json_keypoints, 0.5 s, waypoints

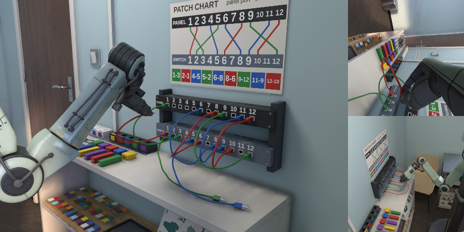R 193 528 233, 20 72 -66, -95 30 5, 1, tips 17 41 149, 21 68 151, 8 54 76, -13 51 67. Base. Camera 698 -254 411, -45 87 -20, 89 45 0
{"arm": {"points": [169.7, 441.9, 312.9, 203.3, 525.3, 232.8, 183.6, 531.6, 233.8], "thumb": [17.0, 41.3, 149.2], "index": [21.4, 68.4, 151.5], "middle": [8.0, 53.9, 75.6], "ring": [-13.5, 51.4, 67.2]}, "base": [0.0, 0.0, 0.000]}

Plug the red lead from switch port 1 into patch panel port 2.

{"arm": {"points": [165.9, 523.8, 312.0, 199.5, 607.9, 232.6, 180.5, 613.9, 233.4], "thumb": [21.1, 58.5, 143.8], "index": [24.4, 49.4, 144.5], "middle": [7.9, 53.5, 75.9], "ring": [-13.5, 51.4, 67.9]}}
